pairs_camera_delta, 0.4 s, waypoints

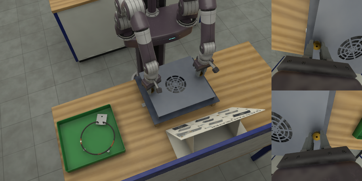R 88 -2 1308, 7 50 86, -81 53 -24, 25. L 370 -99 1343, 7 51 86, -92 36 -14, 25. Base. Camera 1277, -7 -51 -86

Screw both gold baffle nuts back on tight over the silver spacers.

R: position x=+0 y=+0 z=+0 rotation rx=-1.7 ry=-12.6 rz=-21.4 grip=+15 | L: position x=+0 y=+0 z=+0 rotation rx=-1.7 ry=-12.7 rz=-21.5 grip=+10 | base forward=+0 left=+0 turn_left=+0.0
